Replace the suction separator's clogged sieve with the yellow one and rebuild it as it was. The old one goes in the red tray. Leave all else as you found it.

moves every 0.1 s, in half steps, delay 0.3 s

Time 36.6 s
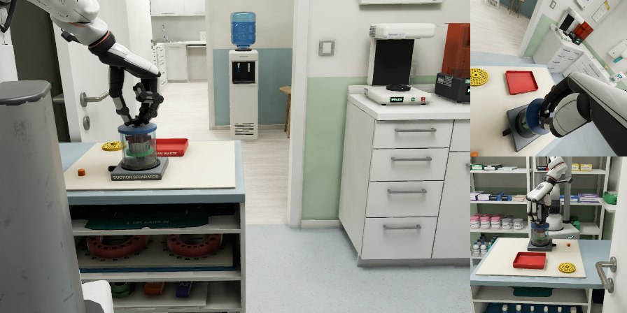C519 R436559511500600500576500565022t522542677i533585678m509585678r486557591l470556582e421484383

R499498498501436502500t500515496i499493498m500492497r500501496l500501497
R499500498501444502500t500516495i499492497r499501496l500501497
R501498498501446502500t500517495i499491497m499491496r499501496l500501497
R501498498503448503500l500501497
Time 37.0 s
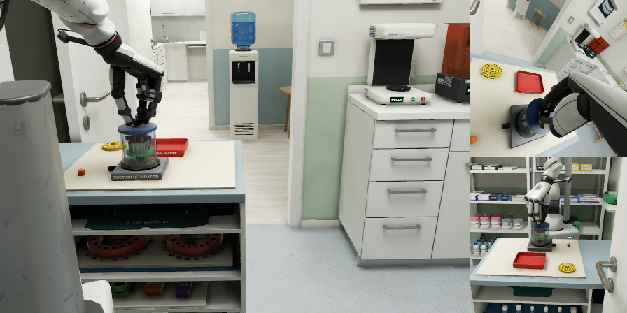C519 R436559511501600499554500584021t522543676i533585678m509584678r486558586l470557578e421484378

R499498498503450503500i498491497r500502498
R499498498501460502500
R502498499501480502500
R501498498501494502500t499516495r499502499
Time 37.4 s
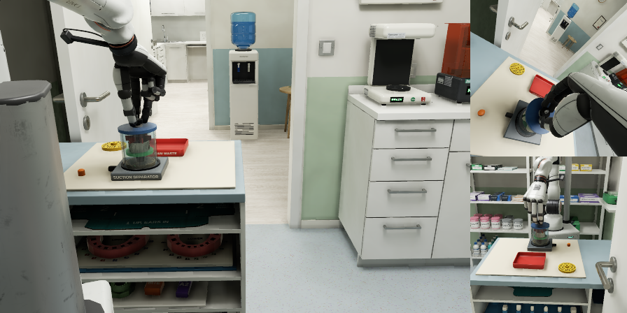C519 R436560511501600499515501599020t522543676i534585678m508584678r486559581l469559574e421484377

hold
hold
hold
hold
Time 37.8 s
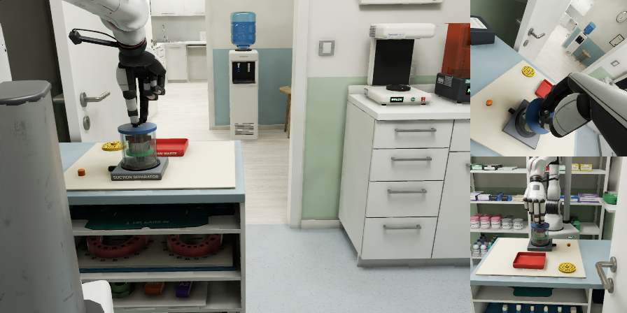C519 R436560511500600500496500600020t522543676i534585678m508584678r486560580l469559573e421484378

hold
R500498500t499510498i499495499m500495498
Rt500502500i500499500m500499500
R501498502t500499500i500501500m500501500
R501500502i500502500m500502500
R501500504t500499500i500502500m500502500
R500500506t500499499i500503500m500503500
R501502510t499494500i500509500m500511500r500498503l501498503
